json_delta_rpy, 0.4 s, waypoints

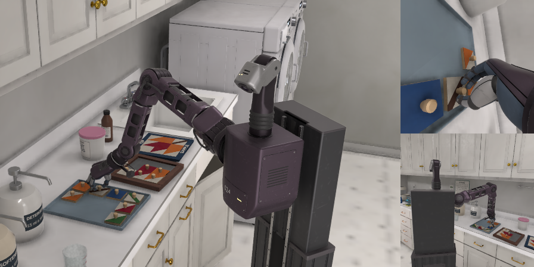R 311 -580 887, -7 -41 -91, 99 -16 0, 21, tips 13 23 105, 20 56 105, 6 56 105, -8 33 55, -18 33 50. Base. Camera 879 1100 1865, -46 -79 -40, -87 49 4

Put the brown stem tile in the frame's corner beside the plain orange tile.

{"arm": {"position": {"x": 0.0, "y": 0.1, "z": -2.7}, "rotation": {"roll": 0.0, "pitch": -0.1, "yaw": 0.0}, "grip": 0.10, "thumb": {"thumb_x": 0.1, "thumb_y": 7.3, "thumb_z": -0.2}, "index": {"index_x": 0.0, "index_y": -7.0, "index_z": 0.0}, "middle": {"middle_x": 0.0, "middle_y": -7.8, "middle_z": 0.0}, "ring": {"ring_x": -0.1, "ring_y": 0.8, "ring_z": -0.7}, "little": {"little_x": 0.1, "little_y": 0.0, "little_z": 0.0}}, "base": {"forward": -0.1, "left": 0.0, "turn_left": 0.0}}
